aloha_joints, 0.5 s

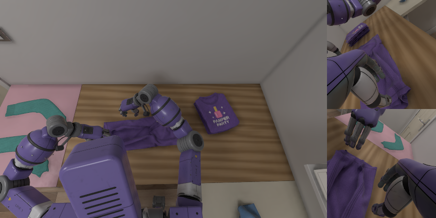R joints 111 14 -54 75 86 -85 -31, 572 48 114, 0 1 -100, 7 100 1, 38, tips 15 21 124, 21 73 126, 4 73 125, -13 74 121. L joints 95 67 -46 116 110 -79 -37, 434 190 99, 0 -2 -100, -11 99 -2, 39, tips 15 -20 125, 21 -74 126, 4 -74 126, -13 -75 122. Torso joints 283. Base. Camera 199 -102 903, 46 -3 -89, -1 -100 3
[1.663, 1.163, -0.795, 2.033, 1.924, -1.381, -0.646, 0.41, 0.015, -0.020, 0.125, 0.021, -0.074, 0.126, 0.004, -0.074, 0.126, -0.013, -0.075, 0.122, 1.937, 0.246, -0.936, 1.314, 1.509, -1.484, -0.539, 0.39, 0.015, 0.021, 0.124, 0.021, 0.073, 0.126, 0.004, 0.073, 0.125, -0.013, 0.074, 0.121, 0.283, 0.000, 0.000, 0.000]

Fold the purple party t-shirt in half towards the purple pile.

[1.599, 1.148, -0.808, 2.030, 1.921, -1.345, -0.731, 0.48, 0.015, -0.015, 0.125, 0.021, -0.078, 0.126, 0.004, -0.078, 0.126, -0.013, -0.079, 0.122, 1.929, 0.079, -0.980, 1.203, 1.443, -1.414, -0.540, 0.40, 0.015, 0.020, 0.124, 0.021, 0.074, 0.126, 0.004, 0.073, 0.125, -0.013, 0.074, 0.121, 0.283, 0.000, 0.000, 0.000]
